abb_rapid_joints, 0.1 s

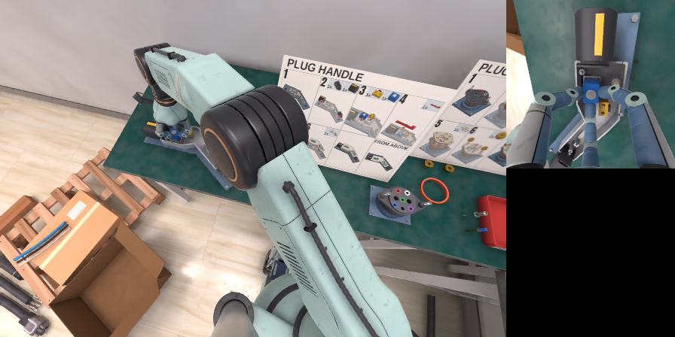R joints -63 54 57 2 63 80, 230 620 62, -17 11 -98, 94 -30 -19, 21, tips 0 -19 146, 18 11 146, -13 7 145. Torso joints 189. Base. Camera 28 235 642, 32 16 -93, 45 -90 0
MoveAbsJ [-63.4,54.0,57.0,2.3,62.7,79.6], vmax, fine, tool0;
g_MoveTo 20.8;
Set_thumb [0.0,-19.3,146.2];
Set_index [17.8,10.8,145.9];
Set_middle [-13.2,7.4,145.3];
Set_torso [188.8];
Set_base [0.0,0.0,0.0];

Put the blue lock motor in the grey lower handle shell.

MoveAbsJ [-63.3,54.1,57.2,2.4,62.5,79.5], vmax, fine, tool0;
g_MoveTo 6.1;
Set_thumb [0.0,-10.9,142.8];
Set_index [8.1,2.7,140.5];
Set_middle [-7.1,3.4,142.3];
